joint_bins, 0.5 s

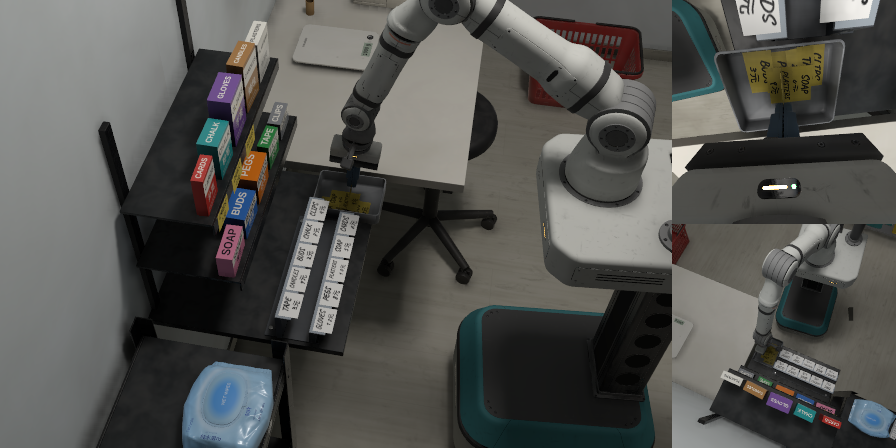R joints 15 55 105 1 16 80, 572 -134 35, 7 -1 -100, 99 -11 7, 0. Torso joints 585. Camera 487 1201 1446, 6 -65 -76, -100 -9 0

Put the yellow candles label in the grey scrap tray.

128 137 129 116 136 140 0 128
